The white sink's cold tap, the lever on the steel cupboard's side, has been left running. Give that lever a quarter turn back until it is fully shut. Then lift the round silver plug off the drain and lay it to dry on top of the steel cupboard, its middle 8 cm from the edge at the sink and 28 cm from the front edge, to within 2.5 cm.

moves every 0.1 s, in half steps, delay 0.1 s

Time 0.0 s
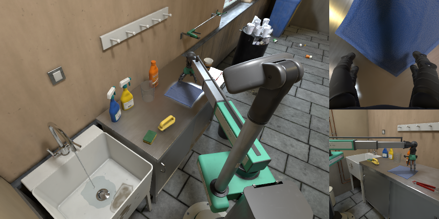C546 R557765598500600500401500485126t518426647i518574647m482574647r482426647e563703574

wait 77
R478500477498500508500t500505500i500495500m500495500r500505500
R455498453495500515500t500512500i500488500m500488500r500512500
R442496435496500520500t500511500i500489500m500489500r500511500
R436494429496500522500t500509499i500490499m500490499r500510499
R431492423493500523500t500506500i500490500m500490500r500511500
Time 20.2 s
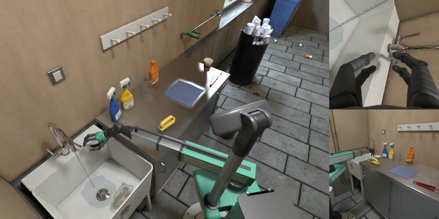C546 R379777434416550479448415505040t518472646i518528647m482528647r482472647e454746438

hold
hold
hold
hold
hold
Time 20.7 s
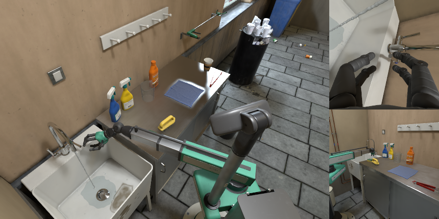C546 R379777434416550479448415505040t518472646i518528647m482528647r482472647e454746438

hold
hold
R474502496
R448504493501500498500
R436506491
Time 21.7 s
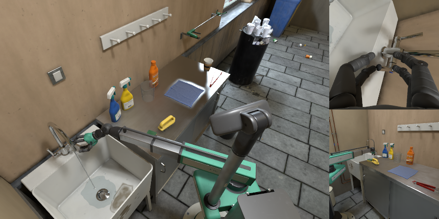C546 R360778431417551479447415505040t518472646i518528647m482528647r482472647e433746436

R485484495497500510500
R499470498495500515500
R502464499496500520500
R498460499496500522500
R495458503494500521500
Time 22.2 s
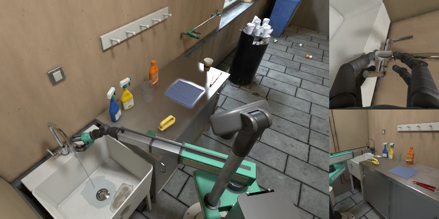C546 R356771430411541478457410507040t518472646i518528647m482528647r482465647e435746436

R494460505494500519500r500510499
R489466509497500518500r500512499
R486468512497500516500r500514499
R482472518498500514500r500516498
R482476520498500512500r500516498
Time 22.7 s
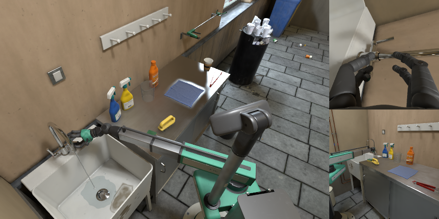C546 R354761432406524476472405512040t518472646i518528647m482528647r482465647e435746438

R479480523501500511500r500515498
R477484522502500509500r500513498
R477488522500500506500
R479492523501500504500r500510498
R479496523r500508498
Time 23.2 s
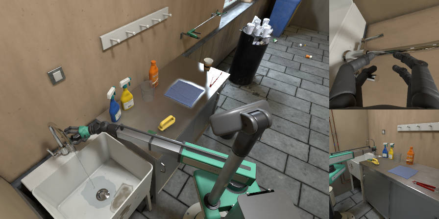C546 R349756436404517476479403514040t518472646i518528647m482528647r482474646e430746442

R481498521503500503500
R486498519r500505499
R491500516r500504499
Rr500503500
Rr500503500
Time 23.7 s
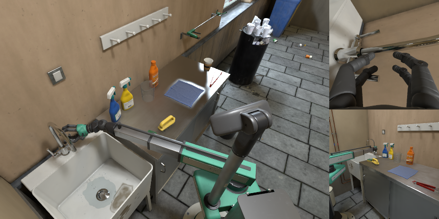C546 R346756438404516476481403515040t518472646i518528647m482528647r482476646e428746444

Rr500502500
Rr500502500
Rr500501500
hold
Rr500501500
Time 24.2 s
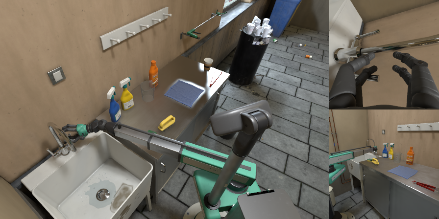C546 R346756438404516476481403515040t518472646i518528647m482528647r482475646e428746444

Rr500499500
hold
hold
Rr500499500
Rr500498500
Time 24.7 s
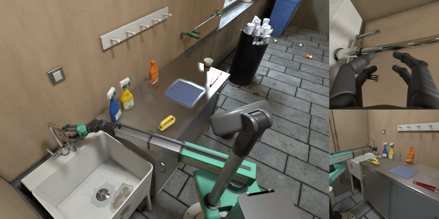C546 R346756438404516476481403515040t518472646i518528647m482528647r482474646e428746444

hold
hold
Rr500497501
hold
Rr500497501
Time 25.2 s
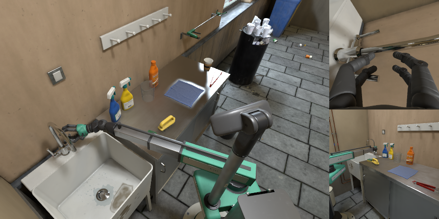C546 R346756438404516476481403515040t518472646i518528647m482528647r482474646e428746444

hold
Rr500497501
Rr500496500
hold
hold
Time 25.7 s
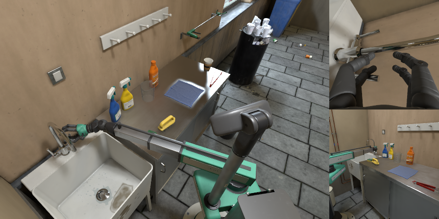C546 R346756438404516476481403515040t518472646i518528647m482528647r482473647e428746444

hold
hold
Rr500495501
Rt500499501i500501500m500501500r500494501
R502504499t500492500i500507500m500507500r500486500
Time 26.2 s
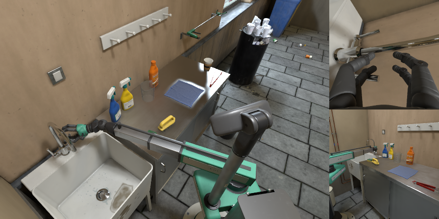C546 R346755438404516476481403515040t518472646i518528647m482528647r482473647e428746444

R515504479i500507500m500507500r500485500
R542506473502498499500r500487500
R570508483503498497500r500499500
R587512503502500494500r500504500
R595514516502500494500i500501500m500501500r500506500
